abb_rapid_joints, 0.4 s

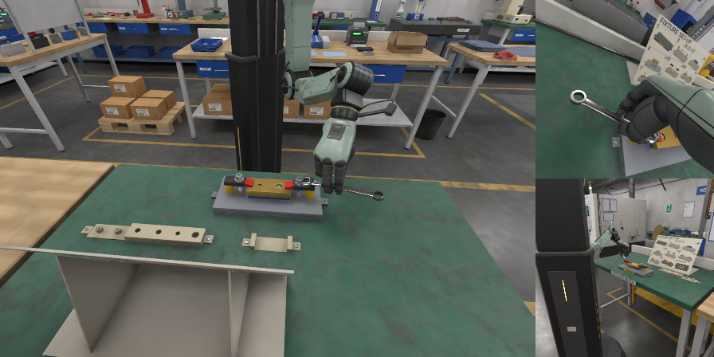R joints 24 2 114 -24 -86 47, 495 -262 949, 9 3 -100, 27 -96 0, 12, tips 19 38 148, 31 67 150, 9 70 150, -13 51 67. Torso joints 754. Base. Camera 743 -728 1367, -58 53 -62, 67 74 0
MoveAbsJ [24.3,1.7,113.8,-24.3,-86.4,47.0], vmax, fine, tool0;
g_MoveTo 11.7;
Set_thumb [19.4,37.9,148.4];
Set_index [30.7,67.4,150.1];
Set_middle [8.5,70.0,150.0];
Set_ring [-13.4,51.3,67.5];
Set_torso [754.1];
Set_base [0.0,0.0,0.0];

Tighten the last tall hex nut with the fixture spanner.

MoveAbsJ [26.3,0.7,114.9,-23.4,-85.8,45.3], vmax, fine, tool0;
g_MoveTo 0.2;
Set_thumb [23.8,70.2,135.5];
Set_index [26.3,48.0,141.2];
Set_middle [6.8,56.2,143.4];
Set_ring [-13.3,50.5,68.0];
